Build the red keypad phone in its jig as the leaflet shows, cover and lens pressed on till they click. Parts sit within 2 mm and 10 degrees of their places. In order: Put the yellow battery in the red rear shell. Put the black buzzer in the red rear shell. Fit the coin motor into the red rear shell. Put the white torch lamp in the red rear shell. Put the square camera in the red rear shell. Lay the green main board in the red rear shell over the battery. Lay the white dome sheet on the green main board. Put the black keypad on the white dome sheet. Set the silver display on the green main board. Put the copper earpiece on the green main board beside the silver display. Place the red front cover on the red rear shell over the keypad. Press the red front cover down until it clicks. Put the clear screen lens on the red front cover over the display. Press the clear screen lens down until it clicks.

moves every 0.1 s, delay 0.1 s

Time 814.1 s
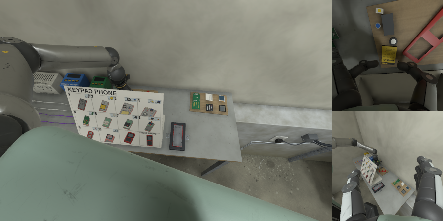C560 R595553291429516568569499573126t500425645i523574647m500574647r477574647e627588182 L440684370496600501595505471038t500529629i523397629m500473630r477397629e399571327 E519560

L499507499
L499506499
L499505499
L500504499
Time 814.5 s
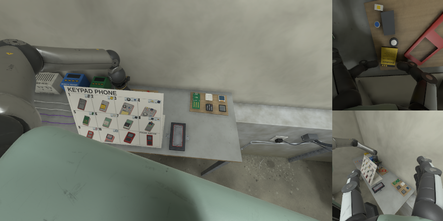C560 R595553291429516568569499573126t500425645i523574647m500574647r477574647e627588182 L439687370495600501596505471038t500529629i523397629m500473630r477397629e400572327 E519560

L500503499
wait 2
Lt500498500m500502500
Lt500495500m500505500
hold
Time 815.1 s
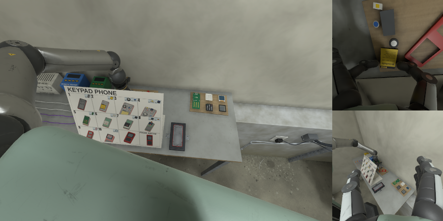C560 R595553291429516568569499573126t500425645i523574647m500574647r477574647e627588182 L440689370495600501596505471037t500528629i523397629m500474630r477397629e401573327 E519560

Lt500496500m500505500
Lt500497500m500505500
Lm500502500
Lt500501499i500502502m500502499r500502502
Li500504503r500504503
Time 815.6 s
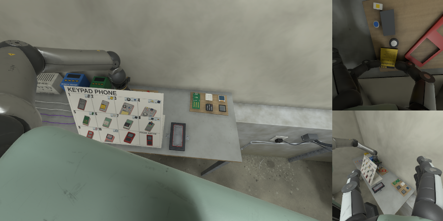C560 R595553291429516568569499573126t500425645i523574647m500574647r477574647e627588182 L440688370495600501596505471028t500524630i523397629m500479631r477397629e400573327 E519560

Lt500499499i500504504m500504499r500504504
Li500504503r500504503
Li500505504r500505504
hold
